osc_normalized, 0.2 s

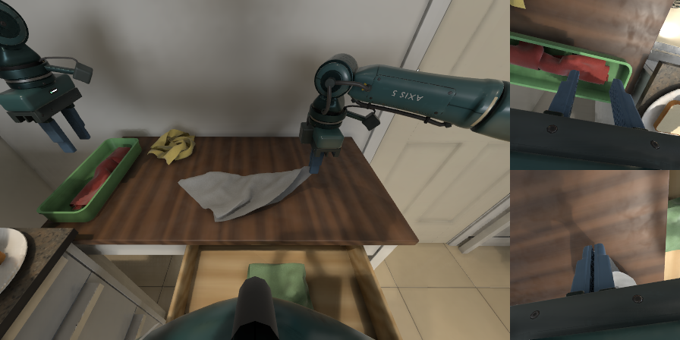R 480 -142 959, -1 -1 -100, -100 1 1, 2. L 481 390 1035, 1 0 -100, -100 0 -1, 39. Base. Head 0 42. Camera 113 0 1279, 74 0 -67, 0 -100 0

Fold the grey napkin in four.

[0.000, 0.000, 0.000, -0.001, 0.001, 0.014, 0.95, 0.000, 0.000, 0.000, 0.000, 0.000, 0.000, 0.29, 0.000, 0.000, 0.000, 0.000, 0.000]
